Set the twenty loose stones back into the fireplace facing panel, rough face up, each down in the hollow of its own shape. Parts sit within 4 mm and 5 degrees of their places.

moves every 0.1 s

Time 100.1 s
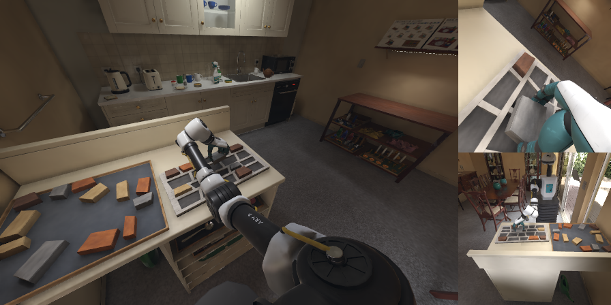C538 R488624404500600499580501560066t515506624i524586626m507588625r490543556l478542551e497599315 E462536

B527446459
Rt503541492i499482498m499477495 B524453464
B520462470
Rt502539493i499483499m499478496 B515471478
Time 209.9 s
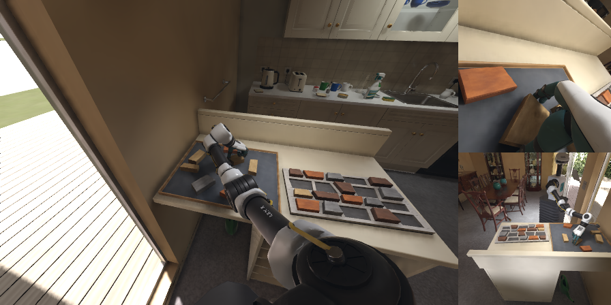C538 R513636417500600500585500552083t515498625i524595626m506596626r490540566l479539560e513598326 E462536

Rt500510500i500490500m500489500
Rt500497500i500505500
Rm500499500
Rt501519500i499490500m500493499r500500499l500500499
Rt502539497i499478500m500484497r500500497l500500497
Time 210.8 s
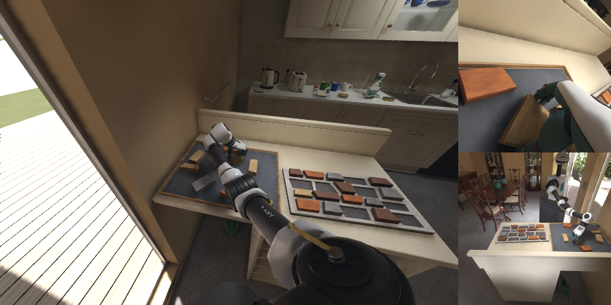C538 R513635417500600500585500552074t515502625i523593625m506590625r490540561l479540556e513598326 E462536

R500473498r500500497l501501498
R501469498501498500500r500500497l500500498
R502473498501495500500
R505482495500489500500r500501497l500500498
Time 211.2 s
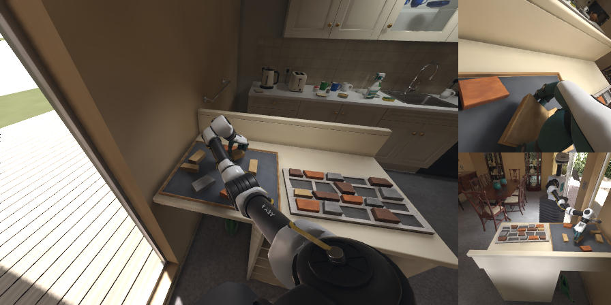C538 R514626417500600501583500556074t515502625i523593625m506590625r490540558l479540554e513597327 E462536

R508488494500481500500
R512492492500474500500
R514494491500468500500r499501499l500501499
R515496490500466500500
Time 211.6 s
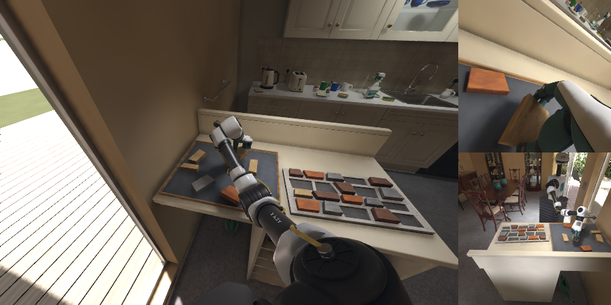C538 R518624414500600500557500582074t515502625i523593625m506590625r490541557l478541552e525606323 E462536

R515497491500465500500
R515497491500464500500r500502499l500501499
R515496491500464501500
R515496491500465501500
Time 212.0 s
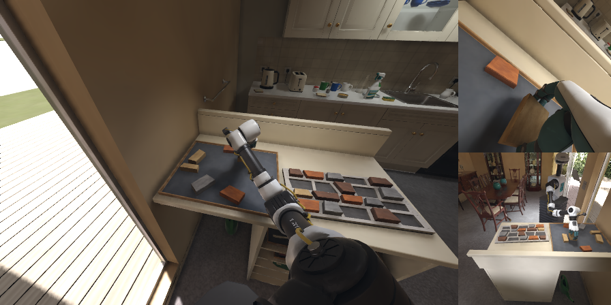C538 R524624411500600500511500599074t515502625i523593625m506590625r490543556l478542551e546610320 E462536

R515497491501465501500
R515497491501465501500
R515496491500465501500
R515496491500465501500
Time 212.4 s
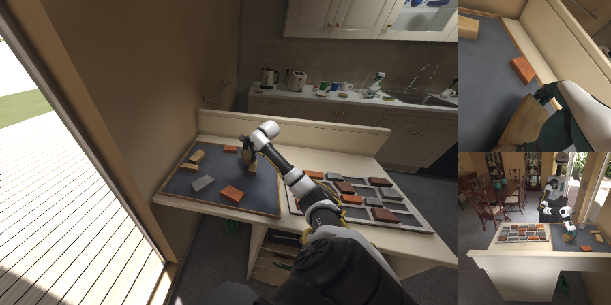C538 R530624408500600500463500593074t515502625i523593625m506590625r490543556l478542551e571601317 E462536

R515496491500465501500
R516496491500465501500
R516496492500465501500
R516496492500465501500
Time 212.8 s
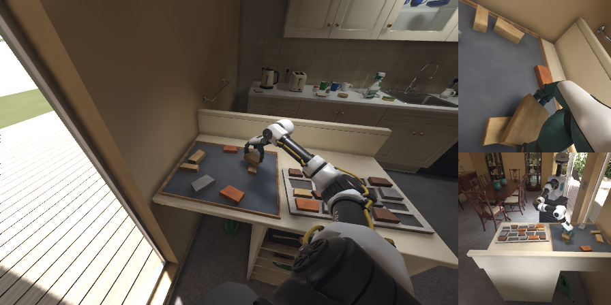C538 R536624405500600500424500565074t515502625i523593625m506590625r490543556l478542551e584587317 E462536

R516497492500465501500
R516496492500465500500
R515497491500465500500
R513497491500466500500
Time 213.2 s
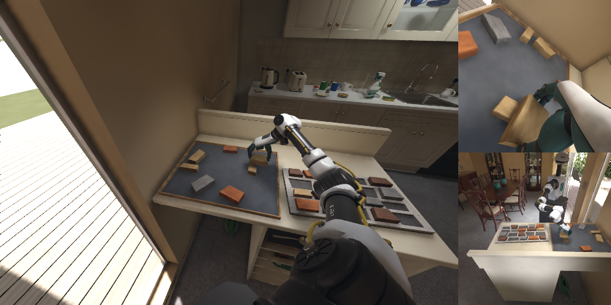C538 R542624402499600500402500522074t515502625i523593625m506590625r490543556l478542551e579585321 E462536

R512498491500469500500
R509497493500476500500t502547491
R507497494500483500500
R504497495500490499500
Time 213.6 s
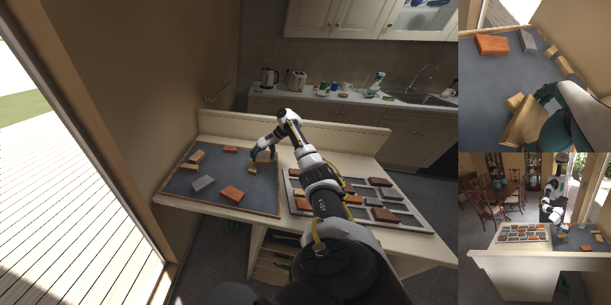C538 R546624401499600500400499492074t514502625i523593625m506590625r490543556l478542551e570585327 E462536

hold
hold
hold
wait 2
R499497497
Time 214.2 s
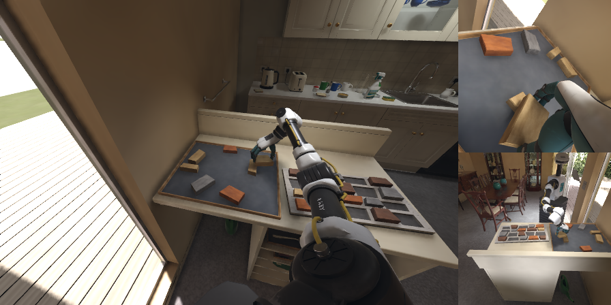C538 R546624400500600499401500490074t514502625i523593625m506590625r490543556l478542551e568585328 E462536

hold
hold
hold
B498499499
B492496495
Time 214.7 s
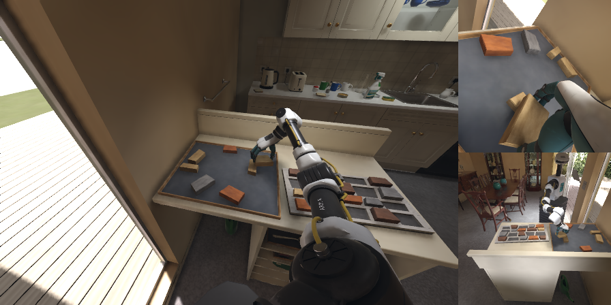C538 R546624400500600499401500490074t514502625i523593625m506590625r490543556l478542551e569585327 E462536

B484491488
B475486482
B467482477
B462480474
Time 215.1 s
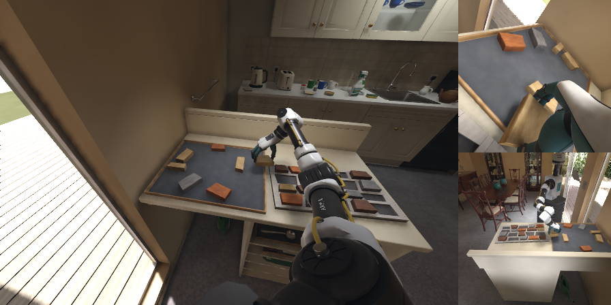C538 R547624400500600499401500490074t514502625i523593625m506590625r490543556l478542551e567585328 E462536

B459479471
B458478471
B459479472
Rt504547492 B463481474
